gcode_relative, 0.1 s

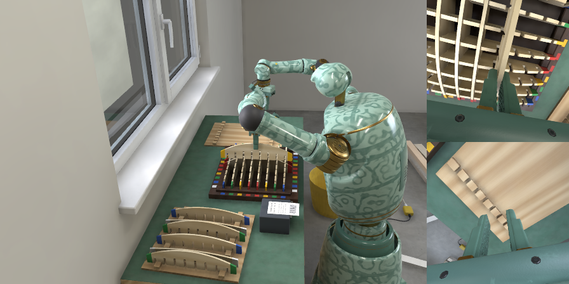R 589 -347 181, 0 0 -100, 98 -18 0, 25. L 472 76 177, -1 1 -100, -26 97 1, 5. Base. Camera -97 1543 1001, 42 -79 -45, -90 -44 -6

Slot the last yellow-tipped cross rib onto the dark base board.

T2 G91 G1 X0.1 Y-0.5 Z-0.7 A0.0 B0.0 C0.0 S0.0
